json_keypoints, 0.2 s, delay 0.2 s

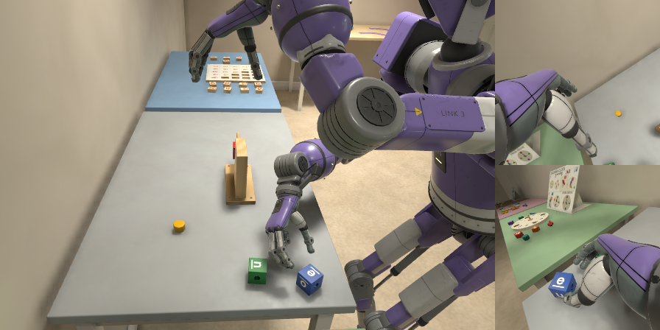R 390 132 64, -41 58 -71, 82 57 0, 57, tips 15 11 124, 24 83 126, 7 82 125, -10 40 66. L 555 23 451, 0 0 -100, -100 0 0, 96, tips 15 12 123, 21 -106 124, 4 -106 125, -13 -107 122. Base. Camera 568 675 655, -8 -84 -53, -100 7 4
{"right": {"points": [439.1, 62.1, 148.6, 358.8, 109.8, 64.1, 421.7, 153.6, 63.7], "thumb": [15.3, 10.9, 124.1], "index": [24.0, 82.8, 125.6], "middle": [6.8, 82.2, 125.3], "ring": [-10.0, 40.4, 65.9]}, "left": {"points": [555.4, 23.1, 570.6, 497.4, 23.2, 450.6, 613.4, 23.2, 450.6], "thumb": [15.0, 12.0, 123.1], "index": [21.1, -105.7, 124.2], "middle": [4.0, -106.2, 125.3], "ring": [-12.5, -106.9, 121.5]}, "base": [0.0, 0.0, 0.000]}

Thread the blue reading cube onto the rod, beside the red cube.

{"right": {"points": [429.9, 73.9, 131.8, 350.6, 121.8, 46.4, 413.6, 165.6, 46.9], "thumb": [15.5, 11.5, 124.7], "index": [23.9, 82.9, 125.6], "middle": [6.7, 82.4, 125.3], "ring": [-9.9, 40.4, 66.0]}, "left": {"points": [555.5, 23.3, 570.7, 497.4, 23.3, 450.7, 613.4, 23.3, 450.7]}}
